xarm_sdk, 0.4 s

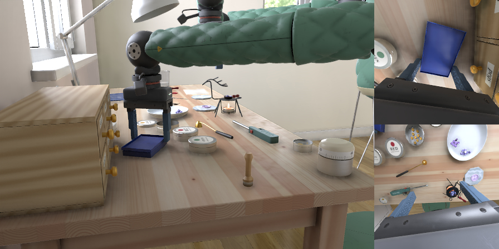R 718 -179 184, 0 0 -100, 0 -100 0, 110. L 955 -22 26, -1 0 -100, 80 -60 0, 76. Camera 1127 711 253, -33 -91 -26, -94 35 -2
right.set_servo_cartesian([718.2, -179.0, 184.4, 180.0, 0.1, 0.0])
right.set_gripper_position(850)
left.set_servo_cartesian([955.3, -22.3, 26.4, -179.7, 0.1, 53.3])
left.set_gripper_position(588)

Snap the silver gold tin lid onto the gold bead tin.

right.set_servo_cartesian([718.2, -178.9, 184.4, 179.9, 0.1, 0.0])
left.set_servo_cartesian([955.4, -22.1, 25.8, -179.6, 0.1, 53.3])
left.set_gripper_position(650)
